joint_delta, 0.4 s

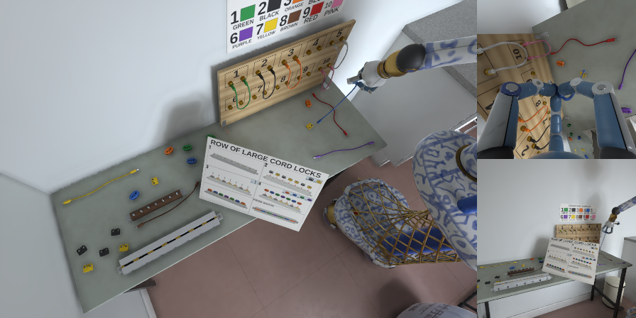R joints -47 23 3 102 -34 43 -74, 469 340 286, 46 -1 -89, -74 55 -39, 8, tips 0 -11 132, 11 5 132, -11 5 132. Torso joints 587. Base. Camera -21 986 1016, 38 -16 -91, -29 -96 4

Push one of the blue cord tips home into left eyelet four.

R516523520471445468372492t500500500i489498492m511499493 B500500500
